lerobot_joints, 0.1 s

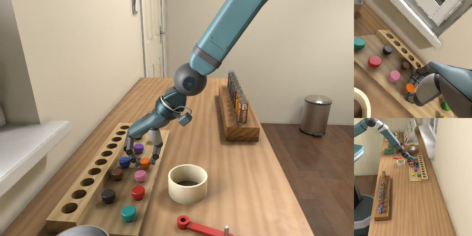R joints -26 51 95 -3 0, 621 289 34, 1 0 -100, 90 44 0, 22, tips 15 29 124, 24 65 125, 7 65 124. Torso joints 687. Base. Camera 257 750 394, 46 -80 -39, -87 -50 -1
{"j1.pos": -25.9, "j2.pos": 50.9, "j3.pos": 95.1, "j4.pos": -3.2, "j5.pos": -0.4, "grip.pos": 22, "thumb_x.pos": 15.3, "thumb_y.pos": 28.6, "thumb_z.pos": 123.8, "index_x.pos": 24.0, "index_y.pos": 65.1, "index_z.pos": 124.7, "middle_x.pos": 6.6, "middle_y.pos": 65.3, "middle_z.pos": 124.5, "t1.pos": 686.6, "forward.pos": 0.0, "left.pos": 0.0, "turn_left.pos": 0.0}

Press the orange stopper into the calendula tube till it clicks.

{"j1.pos": -26.0, "j2.pos": 48.2, "j3.pos": 95.8, "j4.pos": -1.2, "j5.pos": -0.3, "grip.pos": 7, "thumb_x.pos": 16.6, "thumb_y.pos": 43.3, "thumb_z.pos": 119.7, "index_x.pos": 23.0, "index_y.pos": 58.7, "index_z.pos": 123.0, "middle_x.pos": 6.3, "middle_y.pos": 59.4, "middle_z.pos": 122.1, "t1.pos": 686.7, "forward.pos": 0.0, "left.pos": 0.0, "turn_left.pos": 0.0}
